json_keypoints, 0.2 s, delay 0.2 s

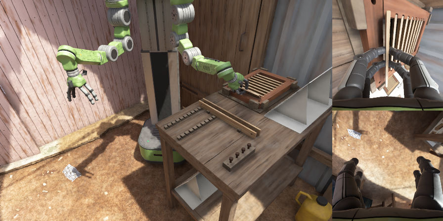R 542 -321 140, 0 0 -100, 15 99 0, 126, tips 18 -74 147, 18 74 147, -18 74 147, -18 -74 147. L 299 566 77, -48 53 -70, -50 49 71, 0, tips 18 7 145, 18 -10 145, -18 -10 145, -18 7 145. Base. Camera 1407 313 722, -79 -16 -59, -14 99 -7
{"right": {"points": [542.5, -320.7, 260.1, 531.2, -393.2, 140.3, 553.2, -248.8, 139.9], "thumb": [18.4, -73.8, 146.7], "index": [18.4, 73.7, 146.7], "middle": [-18.4, 73.7, 146.7], "ring": [-18.4, -73.7, 146.7]}, "left": {"points": [356.4, 502.6, 161.3, 294.2, 571.1, 84.1, 304.3, 561.1, 69.7], "thumb": [18.4, 6.6, 144.8], "index": [18.4, -9.7, 145.4], "middle": [-18.4, -9.7, 145.4], "ring": [-18.4, 6.6, 145.1]}, "base": [0.0, 0.0, 0.000]}

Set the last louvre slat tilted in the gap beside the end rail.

{"right": {"points": [542.5, -320.7, 260.1, 531.2, -393.1, 140.2, 553.2, -248.6, 140.0]}, "left": {"points": [351.3, 505.2, 156.0, 287.3, 571.9, 78.8, 297.4, 562.0, 64.6], "thumb": [18.4, -17.6, 129.5], "index": [18.4, 28.0, 118.7], "middle": [-18.4, 28.1, 118.7], "ring": [-18.4, -29.3, 119.7]}, "base": [0.2, 0.1, 0.000]}
